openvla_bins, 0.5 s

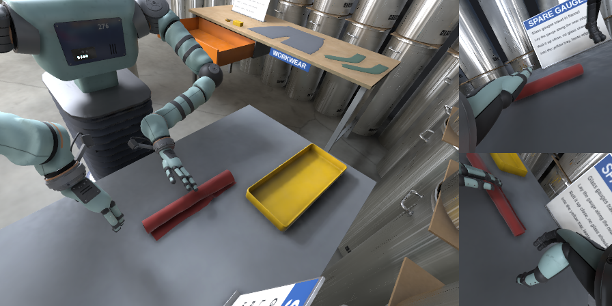R -279 139 493, -20 65 73, 83 50 -22, 63, tips 13 1 104, 18 77 105, 3 77 105. L -170 103 646, -5 98 17, -80 -14 58, 25, tips 47 -87 63, 23 -120 81, 4 -129 85. Base. Camera 550, 12 -70 -70

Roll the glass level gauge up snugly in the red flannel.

128 128 128 128 128 128 201 128 128 128 128 128 128 128 128 128 139 149 133 127 133 133 77 128 128 128 128 128 128 128 128 128 128 128 128
